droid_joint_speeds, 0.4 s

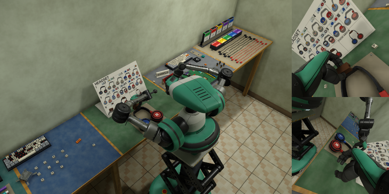R joints 95 79 -75 122 121 -74 -46, 381 -198 151, 0 -1 -100, 3 100 -1, 26, tips 15 26 124, 24 68 126, 6 67 126, -10 40 66, -21 39 60. L joints 120 28 -116 113 59 -71 90, 519 44 74, 6 11 -99, -100 3 -6, 21, tips 15 -29 124, 23 -65 125, 6 -64 125, -10 -41 60, -21 -40 54. Torso joints 222. Base. Camera -488 874 1426, 53 -49 -70, -68 -73 0

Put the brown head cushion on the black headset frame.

[0.00, 0.00, 0.00, 0.00, 0.00, 0.00, 0.00, 0.72, 0.000, 0.000, 0.000, 0.000, 0.000, 0.000, 0.000, 0.000, 0.000, 0.000, 0.000, 0.000, 0.000, 0.000, 0.000, -0.02, -0.14, -0.01, -0.08, 0.04, -0.10, -0.06, 0.93, 0.000, 0.000, 0.000, 0.000, 0.000, 0.000, 0.000, 0.000, 0.000, 0.000, 0.000, 0.000, 0.000, 0.000, 0.000, 0.000, 0.000, 0.000, 0.000]
